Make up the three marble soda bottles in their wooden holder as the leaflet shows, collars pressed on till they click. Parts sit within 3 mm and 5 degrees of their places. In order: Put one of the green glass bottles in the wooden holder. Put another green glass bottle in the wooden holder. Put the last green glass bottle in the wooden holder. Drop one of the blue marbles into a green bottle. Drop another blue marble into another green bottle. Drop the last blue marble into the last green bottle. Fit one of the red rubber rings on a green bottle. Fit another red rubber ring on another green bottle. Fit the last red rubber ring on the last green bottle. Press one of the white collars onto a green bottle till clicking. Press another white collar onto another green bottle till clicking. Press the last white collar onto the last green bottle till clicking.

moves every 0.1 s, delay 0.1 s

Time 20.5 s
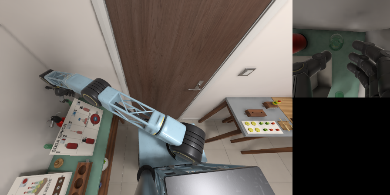C558 R318692372477597503501497600040t500465675i530532678m500529678r470528678e438604323 E495558

R497498497501504504500
R496497497501505505500
R497497497501506505500
R496496497501506506500
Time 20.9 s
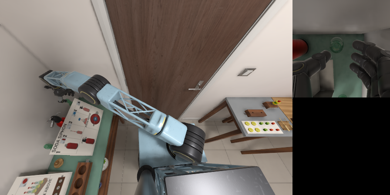C558 R316690371471595506509496600045t500465676i530533678m500533678r470533678e439595321 E495558

R496498497501506506500
R496497497501507506500
R497497497500507505500
R497497497500506505500
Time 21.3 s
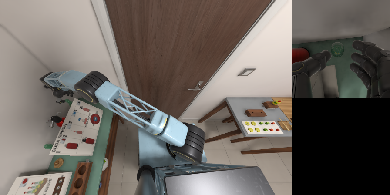C558 R314689370464593510519497598045t500465676i530533678m500534678r470533678e440588319 E495558

R497498497501504505500
R497498497501503504500
R498498498501503502500
R500500500500502501500
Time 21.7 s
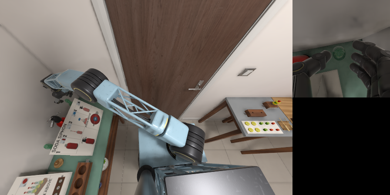C558 R313688369459590513526497597045t500465676i530533678m500534678r470533678e441585317 E495558

hold
hold
hold
hold
